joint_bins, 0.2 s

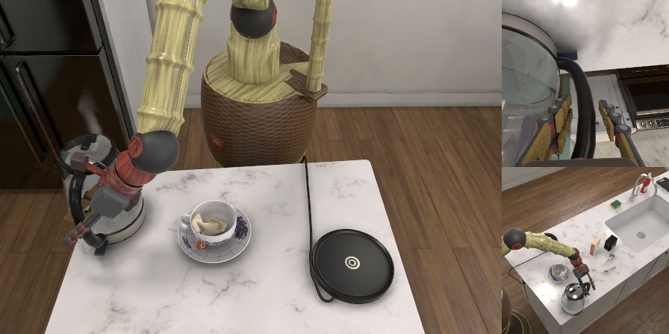R joints -28 31 18 87 -63 47 -58, 732 176 126, 52 -46 -72, 71 71 6, 46. Torso joints 280. Camera 833 767 788, -51 -49 -71, -70 72 0

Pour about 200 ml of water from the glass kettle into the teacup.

130 131 129 126 125 126 129 89 128
